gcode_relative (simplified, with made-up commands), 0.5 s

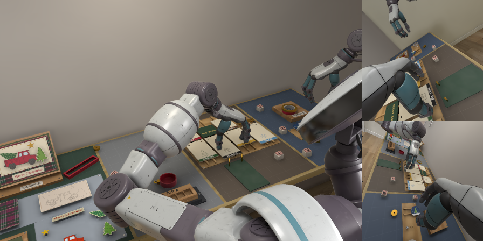R 729 -443 161, 0 0 -100, 51 86 0, 39, tips 22 28 153, 33 88 154, 9 88 154. L 728 -53 70, 0 1 -100, -11 99 1, 90, tips 22 -2 153, 34 -113 155, 9 -113 154. Base. Camera -238 490 819, 81 -29 -51, -37 -93 -5

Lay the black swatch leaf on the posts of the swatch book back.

T1 G91 G1 X0.0 Y0.0 Z0.0 A0.0 B0.0 C0.0 S39.5
T2 G91 G1 X-0.8 Y-0.2 Z-20.9 A0.0 B0.3 C-2.6 S90.7
